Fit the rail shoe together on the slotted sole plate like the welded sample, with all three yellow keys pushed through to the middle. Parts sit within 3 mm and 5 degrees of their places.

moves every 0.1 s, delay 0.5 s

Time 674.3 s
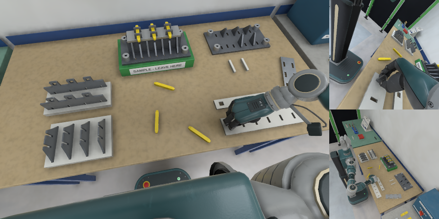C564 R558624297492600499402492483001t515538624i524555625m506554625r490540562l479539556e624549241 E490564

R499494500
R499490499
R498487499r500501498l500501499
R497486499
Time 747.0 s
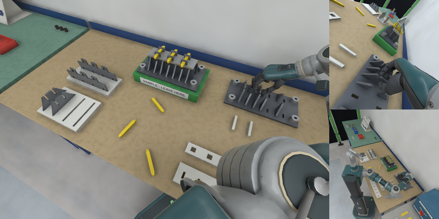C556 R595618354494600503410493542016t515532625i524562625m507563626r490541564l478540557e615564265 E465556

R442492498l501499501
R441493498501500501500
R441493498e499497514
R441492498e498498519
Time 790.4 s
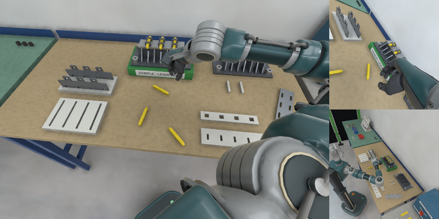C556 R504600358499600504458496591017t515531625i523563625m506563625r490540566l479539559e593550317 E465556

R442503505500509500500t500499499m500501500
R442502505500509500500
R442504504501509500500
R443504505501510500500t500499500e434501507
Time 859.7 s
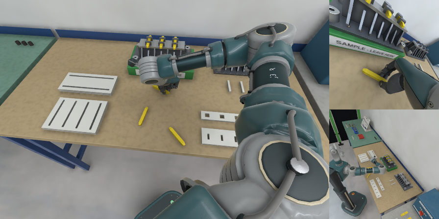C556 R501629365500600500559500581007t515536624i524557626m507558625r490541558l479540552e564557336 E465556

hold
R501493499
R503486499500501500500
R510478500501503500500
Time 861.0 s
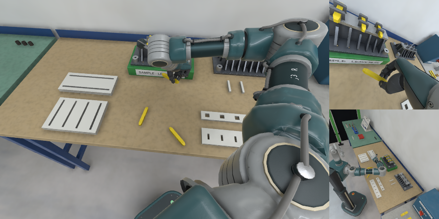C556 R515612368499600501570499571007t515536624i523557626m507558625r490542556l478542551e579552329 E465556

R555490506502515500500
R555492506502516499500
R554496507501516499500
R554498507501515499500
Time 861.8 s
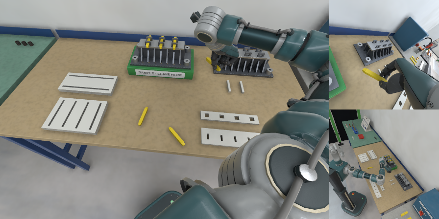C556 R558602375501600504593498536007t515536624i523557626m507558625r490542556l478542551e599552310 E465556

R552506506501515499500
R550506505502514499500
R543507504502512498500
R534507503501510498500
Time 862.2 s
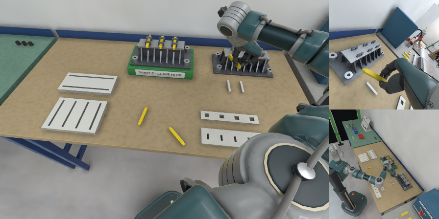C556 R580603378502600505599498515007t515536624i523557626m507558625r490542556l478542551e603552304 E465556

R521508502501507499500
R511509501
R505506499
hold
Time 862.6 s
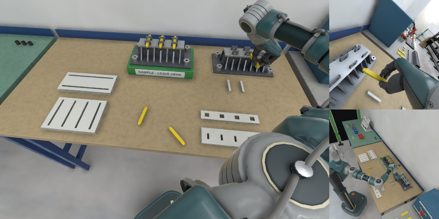C556 R601606382503600506600497495007t515536624i523557626m507558625r490542556l478542551e604552302 E465556

R500499498500501500500
hold
hold
R500498500
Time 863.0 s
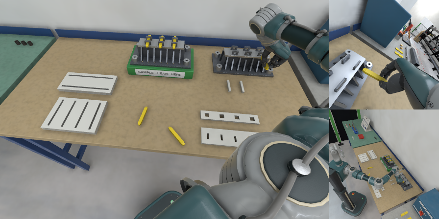C556 R609610383505600506599496486007t515536624i523557626m507558625r490542556l478542551e604552303 E465556

R500499502
R501499504
R501500504
R501499504500501501500
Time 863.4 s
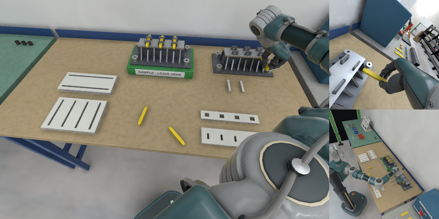C556 R609610383505600506599496486007t515536624i523557626m507558625r490542556l478542551e604552303 E465556

R501500504499501501500
R500500504t504522491i499489496r500501499
R500501503498500500500
R500501503
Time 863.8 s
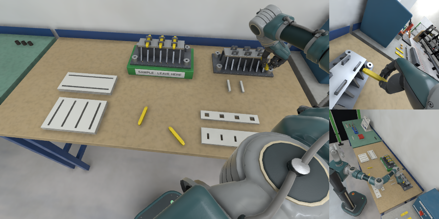C556 R610610384505600506599496486007t515536624i523557626m507558625r490542556l478542551e603552305 E465556

R500500504
R500499504
R501499504501500500500
R500499504
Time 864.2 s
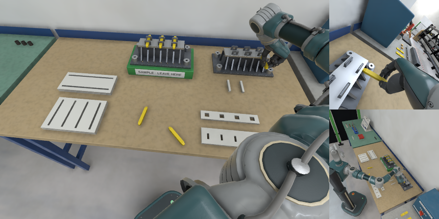C556 R610611386504600504599497485007t515536624i524557626m507558625r490543556l478542551e601552307 E465556

R500499504502500500500
R500499504
R501499504
R500498504
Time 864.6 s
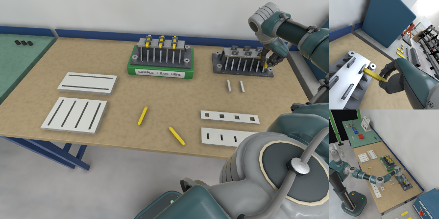C556 R610611388504600503599497485007t516536624i525557626m507558625r490543556l478542551e599552309 E465556

R500498504
R500499505
R501499505
R500499504
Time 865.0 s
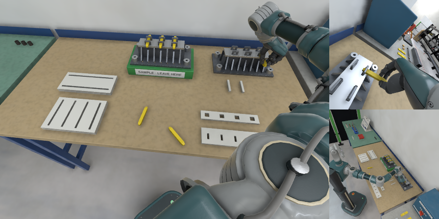C556 R611611391504600505599497485007t516536624i525557626m507558625r490543556l478542551e598553311 E465556

R500498504501500499500
R500499504
R500499504
R501499504
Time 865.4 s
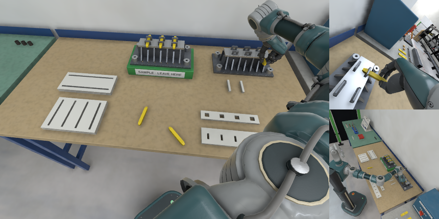C556 R611611394504600505599497485007t516536624i525557626m507558625r490543556l478542551e597553313 E465556

R501498504
R501499504
R500499504
R500499504
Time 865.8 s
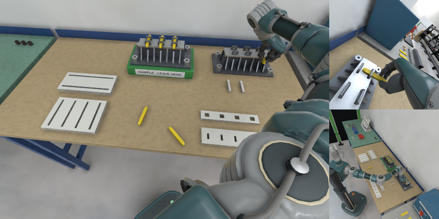C556 R611611396505600506599496485007t516536624i525557626m507558625r490543556l478542551e595553314 E465556

R500499504
R500499503
R500499501
hold
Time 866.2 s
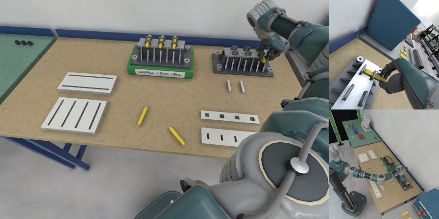C556 R612611398505600506599496485007t516536624i525557626m507558625r490543556l478542551e593553316 E465556

hold
R500499498500500500500t502517494i498492497m499492496
Rt501506498i499497499m500497499
Rt500499500i500501500m500501500
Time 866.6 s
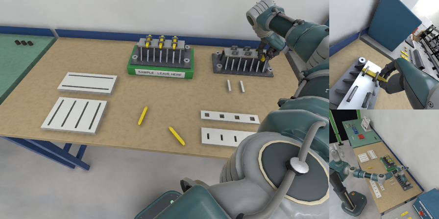C556 R612611400505600506599496485006t516536624i525557626m507558625r490543556l478542551e592554318 E465556

Rt500499500i500501500m500501500
Rt500499500i500502500m500502500
Rt500498500i500502500m500502500
Rt500496500i500506500m500505500r500499501l500499501
Rt500496500i499505500m500504500r500499502l500500503
Rt500498500m500502500r500499505l500499504
Rr500499504l501498506
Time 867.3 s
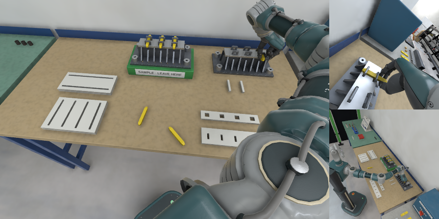C556 R612611400505600505599496485010t515534624i525559626m507560625r490543556l478542551e592554318 E465556

Rr500499507
R499499493499499501500l500499502
R498499487498499502500i500499499r500499504l500500502
R498499480497498503500r500500502
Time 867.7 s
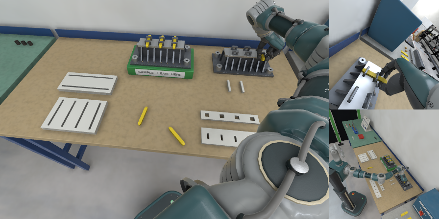C556 R612611400505600505599496485019t515530624i524564626m507564625r490542557l478542553e592554318 E465556

R496499477497497503500
R490499481497498502500
R486500490498499501500l501499501
R488500501
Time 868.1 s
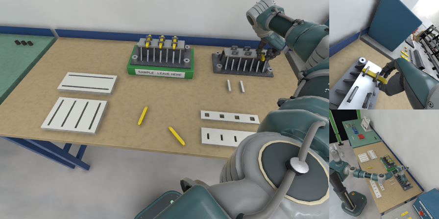C556 R612611399504600504599497486019t515530624i524564626m507564625r490541564l478540557e594553316 E465556

R495500507
R500499508
R501499507
R500499504
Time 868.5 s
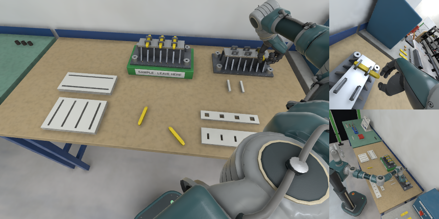C556 R609611392501600501599499488019t515530624i524563625m507564625r490540566l478540559e597553312 E465556

hold
hold
hold
R500492498
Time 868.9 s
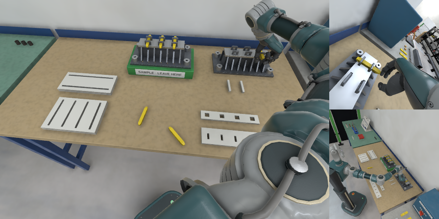C556 R607611394500600500599500489019t515530624i524563625m507564625r490540566l479539560e595553315 E465556

R499485498
R497478497500498500500
R495477495500495500500
R491482491500489500500
R486490487500484500500
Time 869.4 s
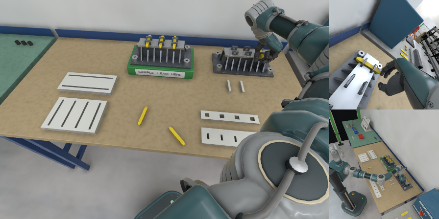C556 R607611395500600500599500489019t515530624i524563625m507564625r490540566l479539560e594553315 E465556

R482496485500481500500
R481500485500480500500i500501500
R481502485500480500500
R481502485500480501500
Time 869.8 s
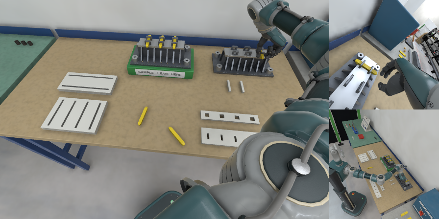C556 R606604395500600500600500492019t515530624i524563625m507564625r490540566l479539560e596552314 E465556

R481502484500480501500e512502480
R482502484500479500500
R482502484500479500500
R481501485500480500500t500499500m499501500
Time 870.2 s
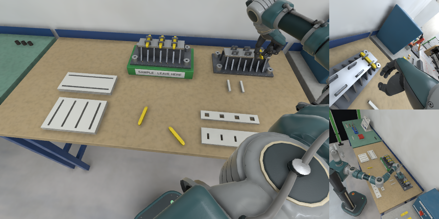C556 R599602389501600500598499520019t515530624i524564625m507564625r490540566l479539560e603551304 E465556

R481502485499480500500
R481503485499480500500
R481503485500479500500e508502481
R481503485500479500500e508504481
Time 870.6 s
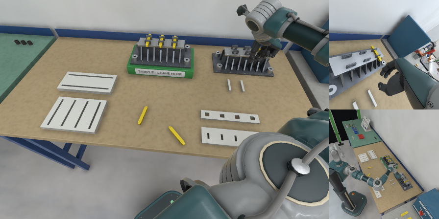C556 R592603383500600500588499547019t515530624i524564625m507564625r490540566l479539560e608550295 E465556

R481502485500480501500
R481503485500480501500
R481503484500480500500
R481503484500479500500
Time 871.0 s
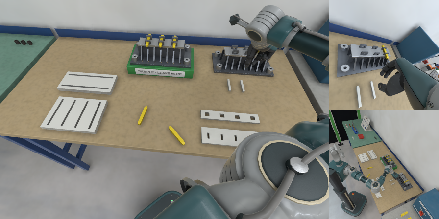C556 R584604377501600500572500570020t515529624i524564625m506565625r490540566l479539560e611550288 E465556

R481503485500480500500
R481503485500480500500
R481503486500480500500
R481503485500479500500e503502486
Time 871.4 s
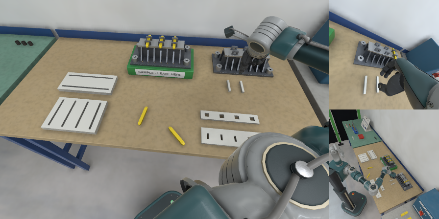C556 R577606372500600500549500587021t515529624i524564625m506565625r490540566l479539560e614551281 E465556

R481503485500479500500
R481503485500480500500i500501500
R481503486499480500500
R481503486499480500500
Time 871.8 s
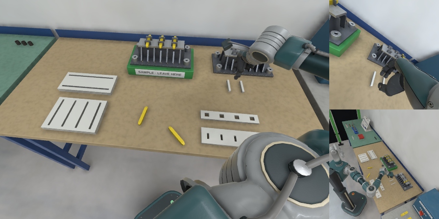C556 R569608366500600500522500598021t515529624i524564625m506565625r490540566l479539560e615550275 E465556

R481503486500480500500
R480503485500480501500
R480503485500479501500e500500496
R481503485500479500500t500499500m500501500
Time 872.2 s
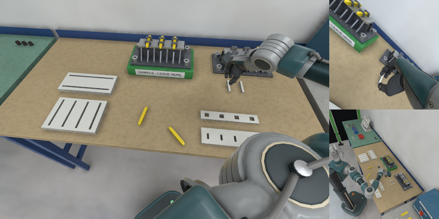C556 R562610360500600500493500600021t515529624i524565625m506565625r490540566l479539560e616550271 E465556

R481503486500480500500
R481503486500480500500
R480504485500480500500
R480504485500480500500
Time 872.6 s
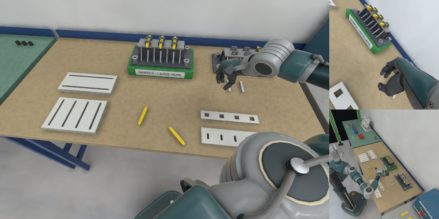C556 R555611355500600500469500595021t515529624i524565625m506565625r490540566l479539560e616549270 E465556

R480504485499480500500e500503506
R480504486499479500500
R480503486500479500500
R480504486500480500500
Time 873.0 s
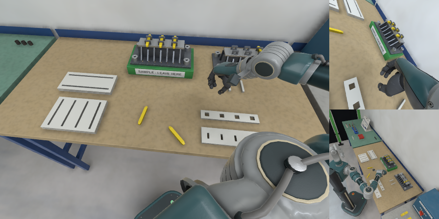C556 R547611349500600501440500580022t515528624i524565625m506566625r490540566l479539560e616547270 E465556

R480504485500480500500
R480504485499480500500
R480503485499480500500
R480503485500480500500
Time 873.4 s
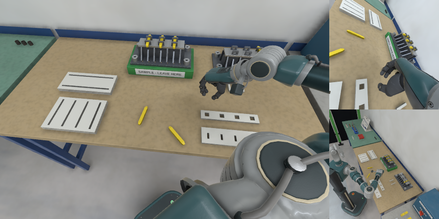C556 R539613343500600500419500559022t515528624i524565625m506566625r490540566l479539560e615548273 E465556

R480503485500479500500
R480504485500479500500
R480504486500480500500
R480504486500480500500
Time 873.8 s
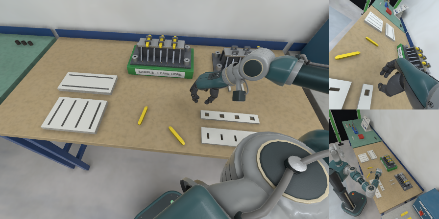C556 R533614337500600500407500537022t515528624i524565625m506566625r490540566l479539560e615548277 E465556

R480503485499480500500
R480503485499480500500t500499500i500501500
R480504485500480500500
R480504484500480500500
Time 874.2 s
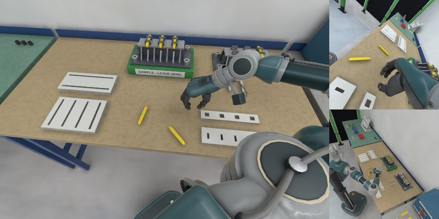C556 R524616331500600501400500505022t515528624i524565625m506566625r490540566l479539560e612550286 E465556

R480504484500480500500
R481504485500480500500
R483505487500483500500
R486506489500486500500
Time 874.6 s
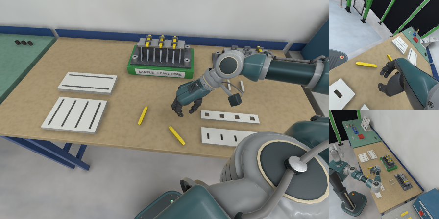C556 R517617325500600500403500477023t515528624i524566625m506566625r490540566l479539560e608551296 E465556

R490507492500490500500
R494508494500493500500
R497506496
hold
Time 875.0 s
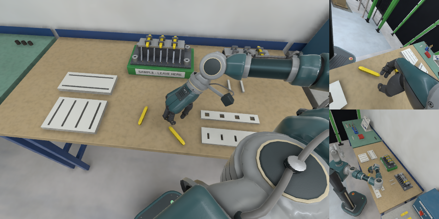C556 R511619320500600500411500454024t515527624i524566625m506566625r490540566l479539560e603552304 E465556

hold
hold
R501502496e501494499
R501505494
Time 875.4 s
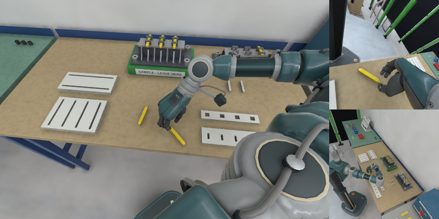C556 R506622317500600500420500440024t515527624i524566625m506566625r490540566l479539560e598554311 E465556

R502510492
R502514493
R501513495500501500500
R500510497
R500506499
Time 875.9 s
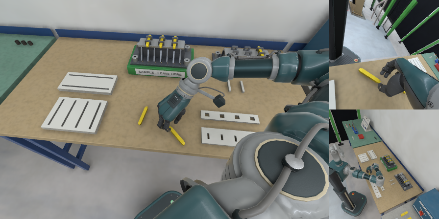C556 R507624316500600500420500440024t515527624i524566625m506566625r490540566l479539560e598553311 E465556

hold
hold
hold
hold
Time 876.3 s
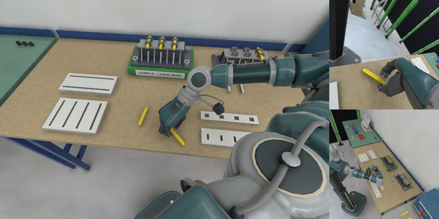C556 R507630314500600500420500441024t515527624i524566625m506566625r490540566l479539560e598554312 E465556

R499500498
R499501498
hold
R500501499
R500501499
R500501499t500505500i500496500m500496500
hold
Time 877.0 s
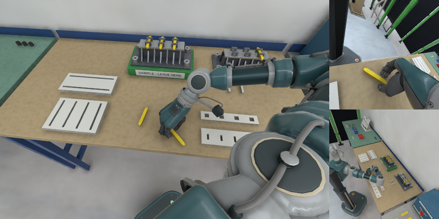C556 R507631314500600500420500441024t515527624i524566625m506566625r490540566l479539560e598554312 E465556

Rt500505500m500496500
Rt500505500i500496500m500495500
Rt500505500i500496500
Rt500505500i500496500m500495500
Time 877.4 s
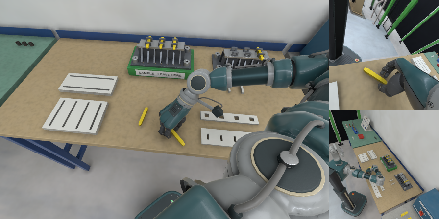C556 R507631314500600500420500441024t515527624i524566625m506566625r490540566l479539560e598554312 E465556

Rt500501500i500496500m501500500
Ri500496500
Rt500506498i499499500m500497499
R500501498t501516495i498496498m499493497r500500498l500501498
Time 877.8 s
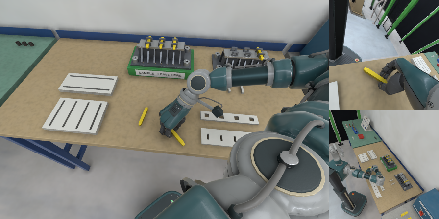C556 R507631314500600500420500441012t515533625i524561625m506560625r490540566l479539560e598554312 E465556

Rt502523491i498492496m499489495r500500497l500500497
Rt503525491i498490496m499489495l501500497
R499501499t503523491r500500497l501500497
Rr500500497
Rl500500498
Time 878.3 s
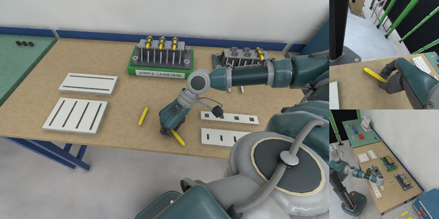C556 R507631314500600500420500441008t515535625i523558625m506558625r490540566l479539559e598554312 E465556

Rr500500497l500500498
hold
Rr500501497l500501498
hold
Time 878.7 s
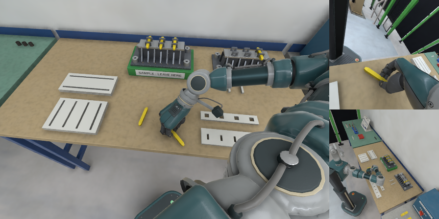C556 R507632314500600500420500441007t515536624i523558625m506558625r490540562l479539555e598554312 E465556

hold
R499495499r499501498l500501499
R499490498
R498486498
R498486497
R498490497i499489496r500502499l500501499
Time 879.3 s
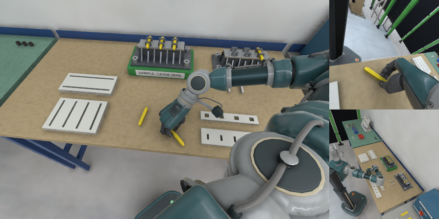C556 R507632314500600500420500441007t515536624i523558625m506558625r491541558l479540552e598555312 E465556

R498496498
hold
hold
hold
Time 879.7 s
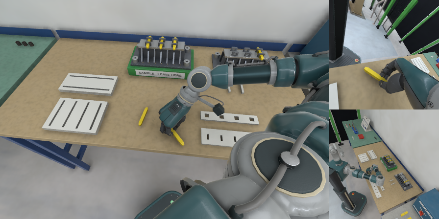C556 R507627314500600500419500441007t515536624i523558625m506558625r490542556l478541551e598554311 E465556

hold
hold
hold
R500500498
